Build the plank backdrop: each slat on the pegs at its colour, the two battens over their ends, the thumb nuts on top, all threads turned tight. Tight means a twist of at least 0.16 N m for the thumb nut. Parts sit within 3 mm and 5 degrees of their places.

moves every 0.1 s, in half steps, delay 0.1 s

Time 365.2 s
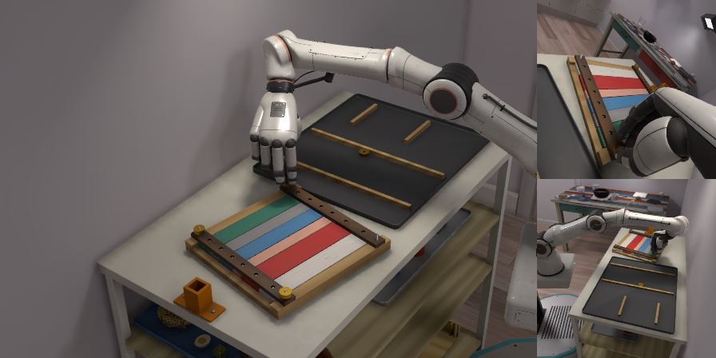C534 R500766652500600496483496402008t521551677i534581678m509579675r486557594l470556585e589705638

R506512504502556499500m500504504
R505514502502556499500
R507514501500558500500m501505504
R507514501500558500500
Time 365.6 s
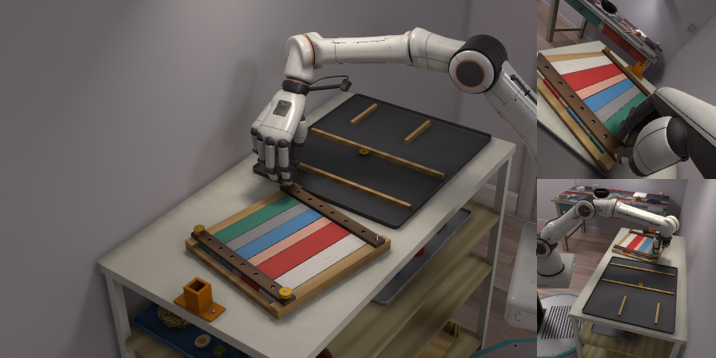C534 R500766653499600496439496421007t521551677i534581678m509579676r486557594l470556585e604684632

R507514501502558499500m501506505
R506516500502558499500t500501499m501506505
R506516500502558499500m500507505
R508516499502558499500
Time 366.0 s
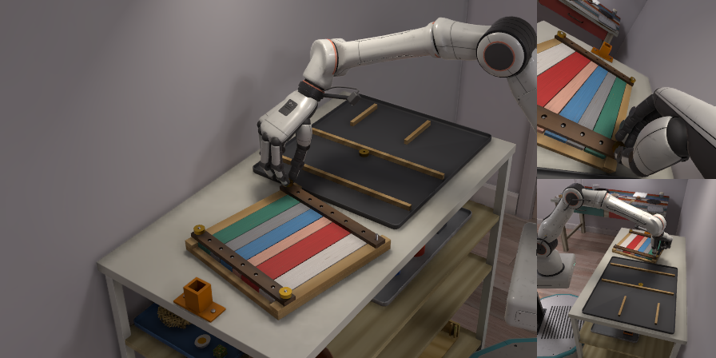C534 R500766653497600497414496449007t521552676i534581678m509579677r486557594l470556585e612675627

R507516497501558497500m500508505
R506518498501558497500t500500501m501508505
R506518498501554497500m501508505
R506518500501548497500m501509505
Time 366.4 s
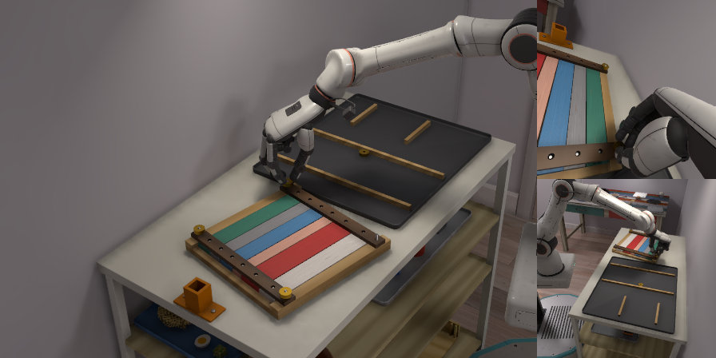C534 R500766653496600499400496491007t521552677i534581678m509579677r486557594l470556585e621668619

R506520498501544497500
R506520498499538498500m500510505
R504520498498536496500
R504520500500536496500
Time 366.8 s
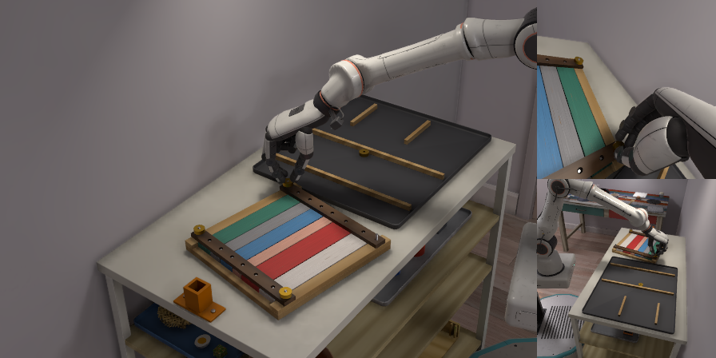C534 R500766652496600500403496526007t521552677i534581678m509580677r486557594l470556585e626665613

R504520500500536496500m500510505
R504520500498536496500m500511505
R504520500499536498500
R504518500501538497500m501512506
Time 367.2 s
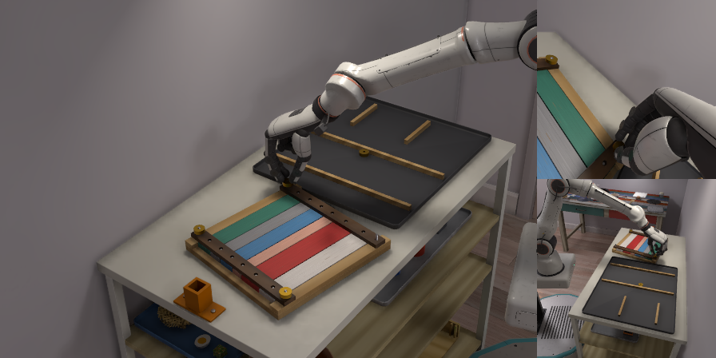C534 R500766652496600501412496548007t521552677i534581678m509580677r486557594l470556585e626664611

R504518500500544496500t500499500
R503518503498550496500m501512506
R503518503499554498500
R503518501499556498500
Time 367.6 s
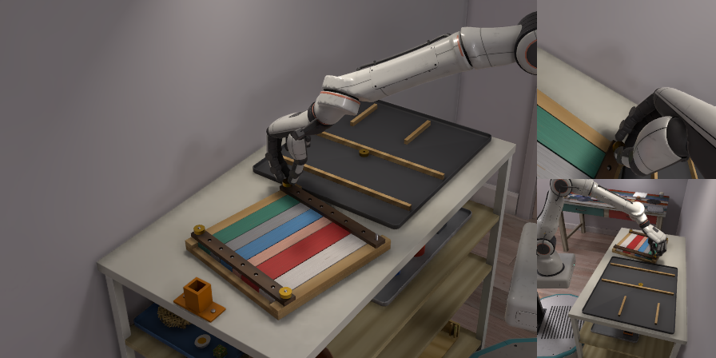C534 R500766652497600502433496575008t521551677i534581678m509580677r486557594l470556585e623665608

R503518501498558496500
R503518503498560496500m500512506
R503518503498558496500
R503518501498558496500
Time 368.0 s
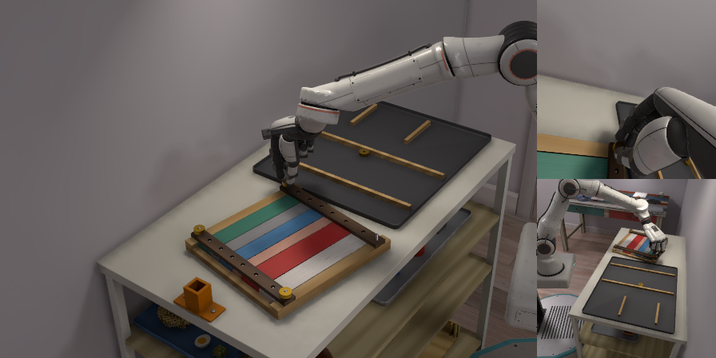C534 R500766652498600503471496596008t521551677i534581678m509581678r486557594l470556585e615669606

R505518502498558496500m501513506
R505518502499560498500
R503518503499560498500
R503518501497558497500
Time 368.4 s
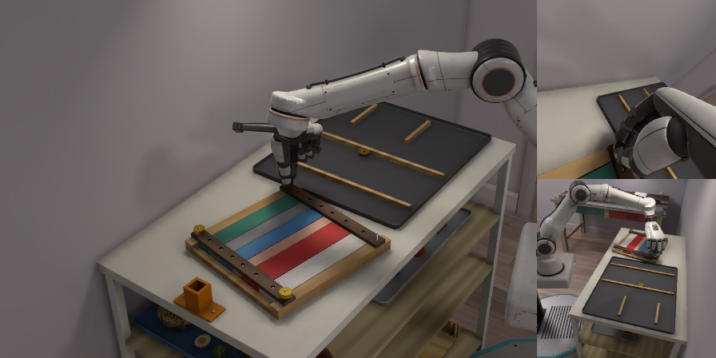C534 R500766652499600504516496599008t521551677i534581678m509581678r486557594l470556585e602678605

R503518501497556497500
R504518500497554499500
R504518500497546499500m500512505
R503518503497532499500
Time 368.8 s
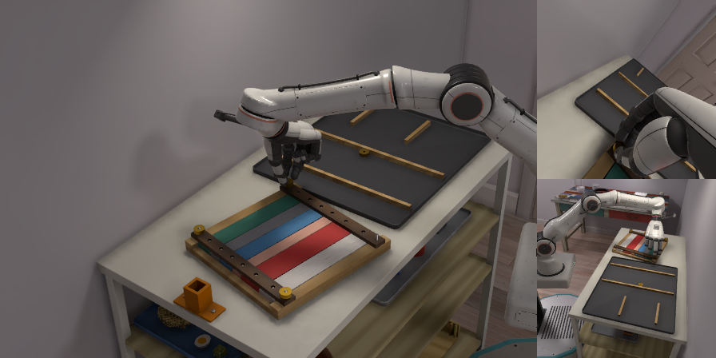C534 R499766652501600504554496584009t521551677i534581678m509582678r486557594l470556585e589691607

R505518502497518499500m500511505
R504518500
hold
hold
